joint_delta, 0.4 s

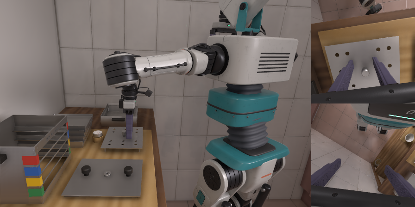R joints 111 25 -61 111 -55 115 -81, 290 -93 391, 0 0 -100, 0 100 0, 128. L joints 104 102 -122 129 -104 78 -85, 270 426 50, 0 1 -100, -92 40 0, 56. Torso joints 395. Base. Camera -525 716 460, 84 -44 -30, -46 -89 4

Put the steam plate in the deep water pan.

L496505514453521497440500 B500500500
